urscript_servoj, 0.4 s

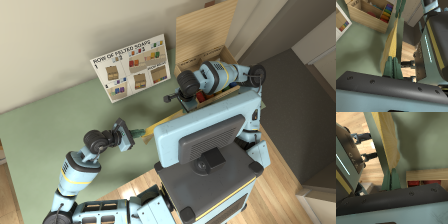R joints 153 26 -87 104 134 -101 -7, 371 -79 1093, -22 0 -98, 98 -1 -22, 2. L joints 131 68 -75 124 -38 65 152, 368 148 1088, -12 -81 -58, -98 1 20, 2. Torso joints 341. Base. Camera 222 185 1868, 21 -23 -95, -49 -87 10
servoj([2.6644, 0.4558, -1.5244, 1.8091, 2.3373, -1.7556, -0.1180]) # right
rq_move(250) # right
servoj([2.2901, 1.1930, -1.3024, 2.1717, -0.6572, 1.1304, 2.6513]) # left
rq_move(251) # left
set_torso([0.341])
set_base([0.000, 0.000, 0.0000])

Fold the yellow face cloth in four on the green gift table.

rq_move(247) # right
servoj([2.2903, 1.1923, -1.3021, 2.1708, -0.6567, 1.1315, 2.6516]) # left
rq_move(247) # left
